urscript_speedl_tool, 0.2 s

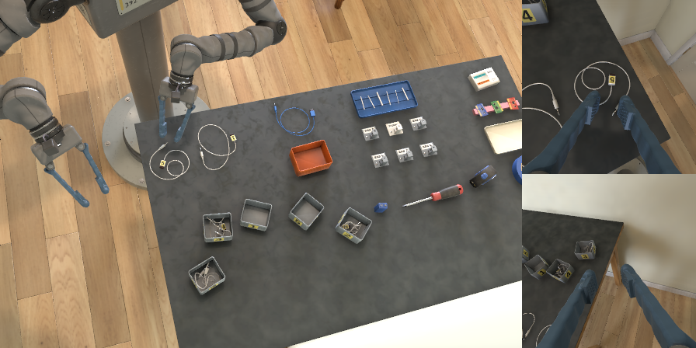R -273 1128 354, 50 61 -61, -77 0 -64, 36. L -127 1350 615, -18 77 -62, -96 0 28, 27. Camera 2226, 10 93 35, 99 -10 0

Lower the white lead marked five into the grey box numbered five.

speedl(in_tool([0.000, 0.000, 0.000, 0.00, 0.00, 0.00]), a=5) # right
rq_move(181) # right
speedl(in_tool([-0.003, 0.009, 0.001, 0.00, 0.00, 0.00]), a=5) # left
rq_move(199) # left
